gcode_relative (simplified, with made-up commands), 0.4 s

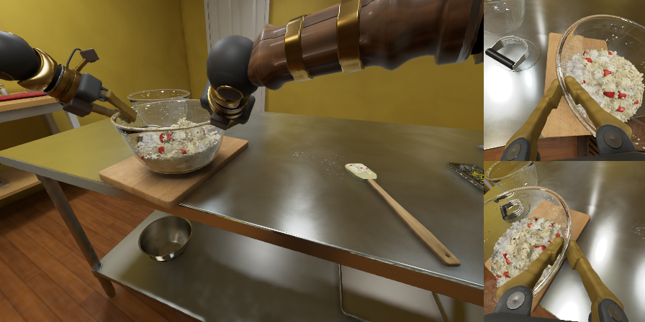R 550 288 148, 65 52 -56, 36 -85 -38, 4. L 482 526 146, 76 -12 -64, 15 -92 35, 4. Camera 174 45 284, 78 41 -48, 46 -89 -1

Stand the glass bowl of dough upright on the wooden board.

T1 G91 G1 X-0.3 Y0.9 Z-8.7 A0.0 B-0.2 C0.1 S0.0
T2 G91 G1 X-0.1 Y-0.3 Z-8.5 A0.0 B0.0 C0.0 S0.0
